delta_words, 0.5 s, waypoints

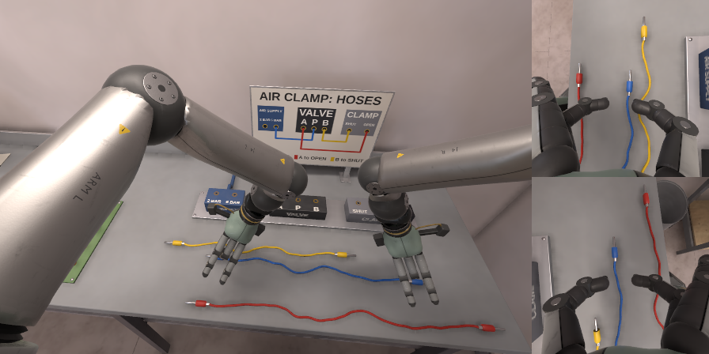R 369 629 306, 48 86 -17, -14 -11 -98, 29, tips 0 -24 129, 23 103 129, 0 22 131, -23 103 129. L -115 633 361, -51 86 -5, 13 13 98, 29, tips 0 24 129, 23 -100 132, 0 -22 130, -23 -100 132. Base. Camera 743, 0 71 70, 100 0 0

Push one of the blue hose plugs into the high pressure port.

R right 4 down 9 near 1 tipaway 0 close 1t500501501i500500500m500500500r500500500 L left 1 down 10 away 2 tipaway 0 open 1t500500500i500496497m500500500r500496497 B500500500
